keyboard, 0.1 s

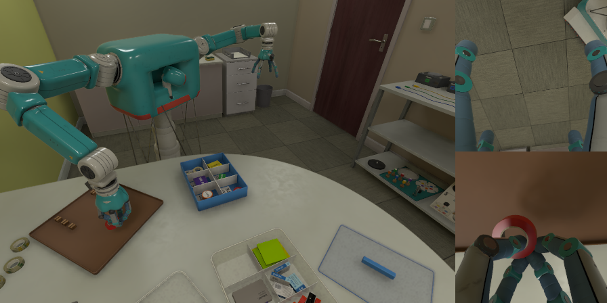R -329 578 474, 0 100 0, 96 0 27, 4, tips 0 -15 123, 12 0 123, 0 3 121, -11 0 123. L 205 370 1310, 0 100 0, -57 0 -82, 126, tips 0 73 123, 73 0 123, 0 -73 123, -73 0 123. Base. Camera 645, 0 56 83, 100 0 0

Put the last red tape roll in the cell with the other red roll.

R> d18 r15 w10 e2 x4 middle 0 1 1 ring -2 0 1
